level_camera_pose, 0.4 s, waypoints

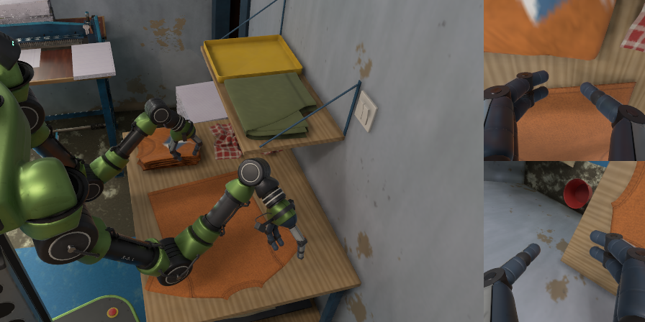R 186 977 672, 27 91 -31, -63 42 66, 64, tips 0 -41 146, 12 41 147, -12 41 147. L -141 1117 1175, 9 100 2, 96 -9 26, 41, tips 0 29 145, 12 -28 146, -12 -28 146. Base. Camera 2057, 4 70 72, 100 -6 0
R546744418527591469437542566064t500500500i500500500m500500500 L465779544509600502596491526041t500500500i500500500m500500500 B500500500

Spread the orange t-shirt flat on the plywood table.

R545762433522596486420527554055t500506499i500494499m500494499 L473784539508600502597492523041t500499500
